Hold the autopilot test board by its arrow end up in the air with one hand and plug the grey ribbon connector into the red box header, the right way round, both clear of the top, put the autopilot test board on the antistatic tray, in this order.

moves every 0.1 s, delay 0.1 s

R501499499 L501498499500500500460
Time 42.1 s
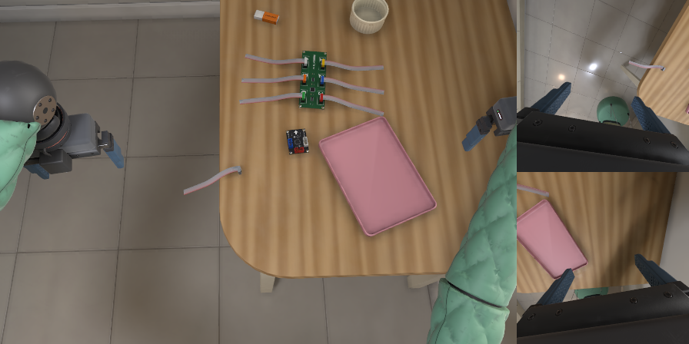C569 R608688336500600500599500515110e566679227 L426670318500600500599500515110e384634199

L504501500499500500460
L510506502498500500460
L519514505496501500460
L528522509494501499460
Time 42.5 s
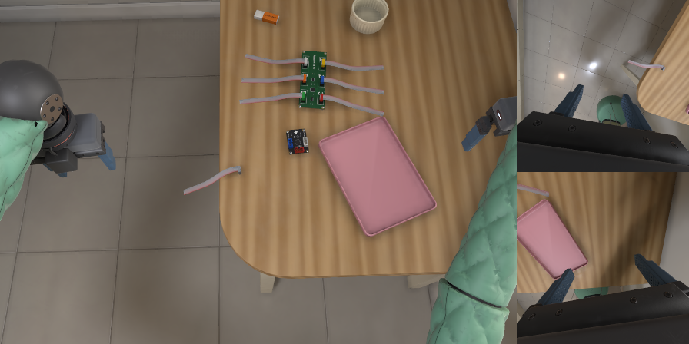C569 R608688336500600500599500515110e566679227 L430674319500600497599500515047e387635202

L536529512493501499478
L539532513492501499500
L540531513492501499500
L539530513492501499500
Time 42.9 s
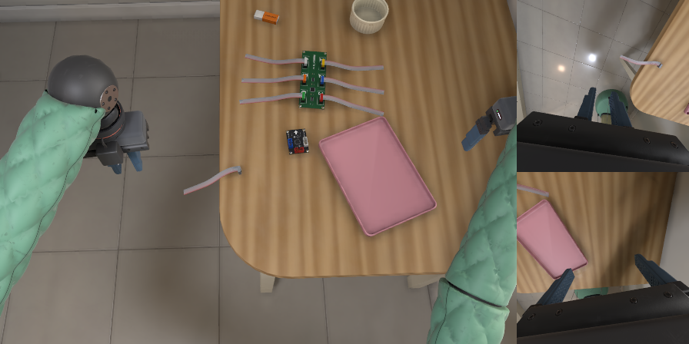C569 R608688337500600500599500515110e566679227 L444687325502599485599500513025e400641213

L541531513492501499500
L540530513491501500500
L540530513491501500500
L540530514492501499500
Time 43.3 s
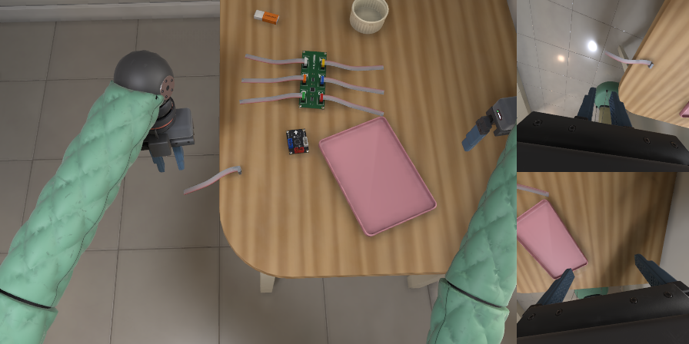C569 R608688336500600500599500515110e566679226 L461700331503596472599501512025e418645225

L541531514492501499500
L541529515492501499500e561494538
L539526514492501499500
L538526513492501499500
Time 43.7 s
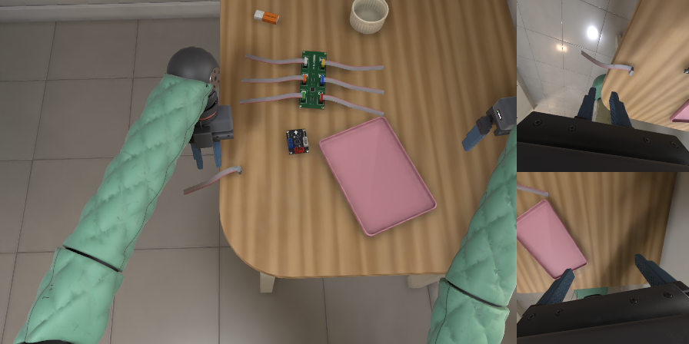C569 R608688336500600500599500515110e566679226 L477714337504592460599500510025e439645238

L531521510494501500500
L523514507496501500500
L512505503
L505500499
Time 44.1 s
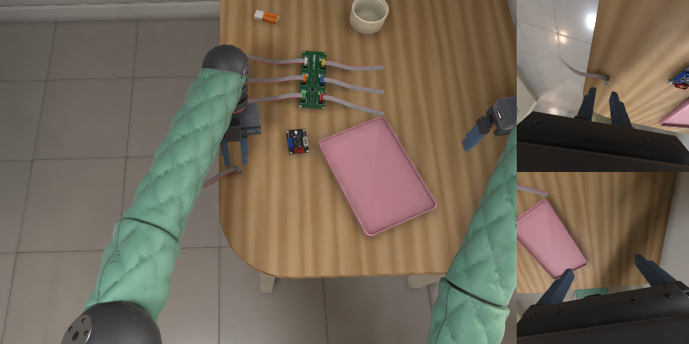C569 R608688337500600500599500515110e565679226 L487721341504588453600500509025e456642245

R499498498 L500499497500500500500
hold
hold
L501499498
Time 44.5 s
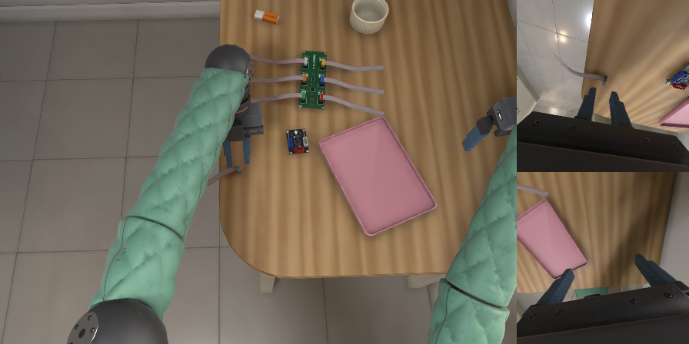C569 R608688336500600500599500515110e565679226 L487721341504588453600500509025e456642245

R501498499 L501501498
R501498499 L501504498500501500500
L500508498
L500511498500502499500
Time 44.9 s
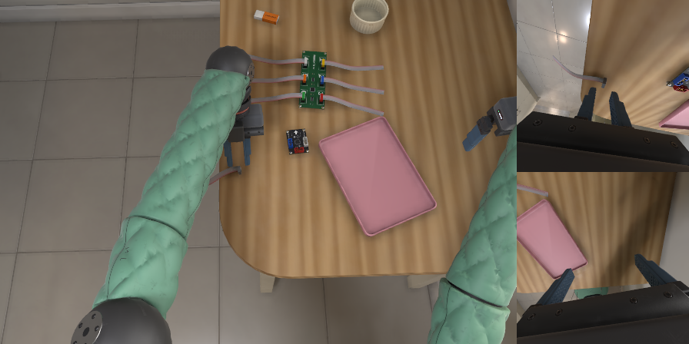C569 R608688336500600500599500515110e566679226 L487723341504588453600500508025e458642246

L501511498
L501509498
L500506497
L500503497
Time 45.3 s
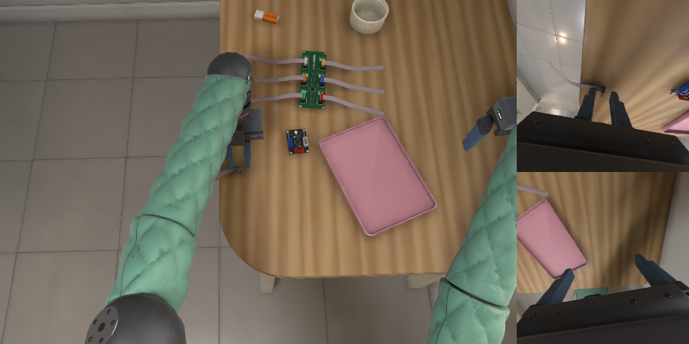C569 R608688336500600500599500515110e565679226 L487728341504588453600499507025e462642246

L501500497
hold
hold
L501498497500500500474
hold
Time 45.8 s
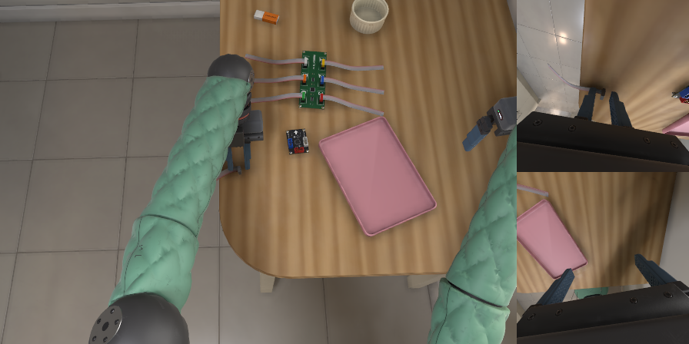C569 R608688336500600500599500515110e566679226 L487729341504588453600500507025e463642247

L501497497
hold
hold
hold
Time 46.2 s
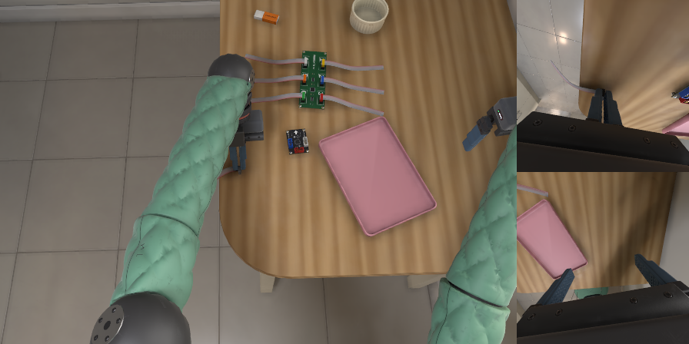C569 R608688336500600500599500515110e566679226 L487729342503588453600500507005e463642247

L500495497
L500489497
L501483497502500500500
L502479496504501500500
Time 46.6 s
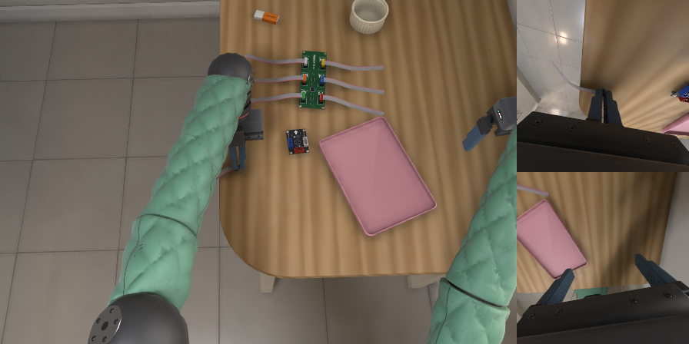C569 R608688336500600500599500515110e565679226 L487726342503588453600500507005e459643246

L504482493507501499500
L508488491512502498500
L511496488516503497500e471516480
L513499486519503497500
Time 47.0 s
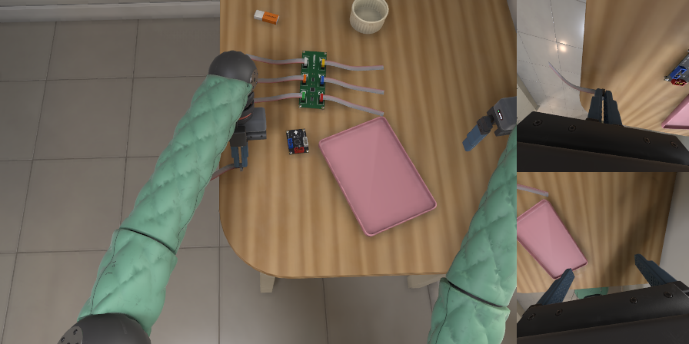C569 R608688336500600500599500515110e566679226 L490721339503594465600498504005e444649237

L513501486519503497500
L513501487519503498500
L513500487519504498500
L514500486519504497500
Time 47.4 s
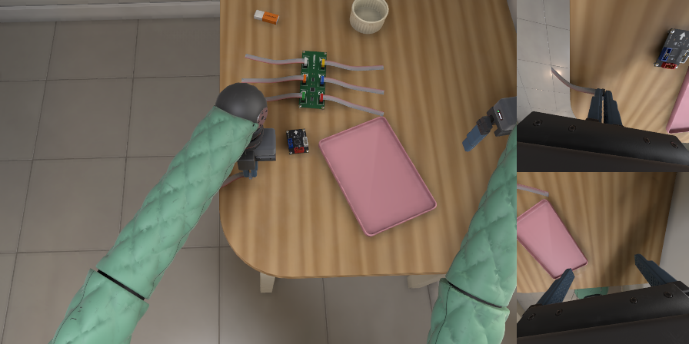C569 R608688336500600500599500515110e566679226 L495722334505600492600495498005e431657224

L514500486519504497500
L514500486519503498500
L514499486520503498500
L514499487520504497500
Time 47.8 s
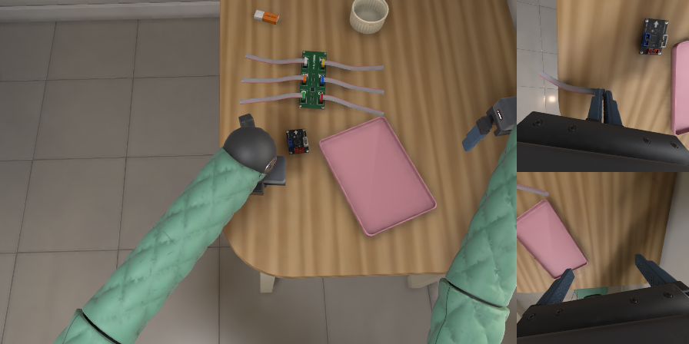C569 R608688336500600500599500515110e566679226 L500722328509598519599493491005e422664212

L514499486519504498500e488511476
L514498486519503498500
L515497487519503498500
L514498486520504497500
